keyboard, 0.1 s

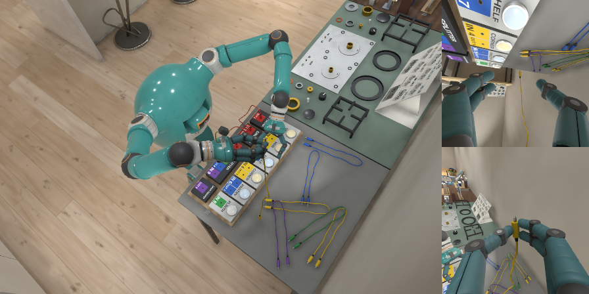R 3 862 470, 96 22 18, 25 -30 -92, 6, tips 0 -11 145, 12 12 146, -12 13 146. L 37 1318 675, -26 61 -75, 94 0 -33, 70, tips 0 44 146, 12 -43 147, -12 -43 147. Base. Camera 1475, -12 87 48, 99 13 0

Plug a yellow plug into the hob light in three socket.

R> d3 r14 w3 i4 l1 x6 L> d4 f2 s11 k1 q3 j1
